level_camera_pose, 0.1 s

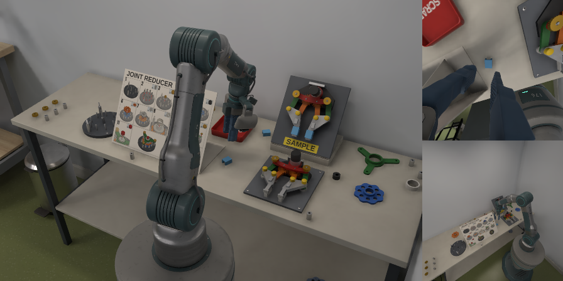R 29 938 1303, -15 99 -5, 31 0 -95, 33. Base. Camera 1911, -3 59 81, 100 5 0
R507734576485599495531500405033 B500500500

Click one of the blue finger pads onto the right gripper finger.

R506738575485599492550500413033
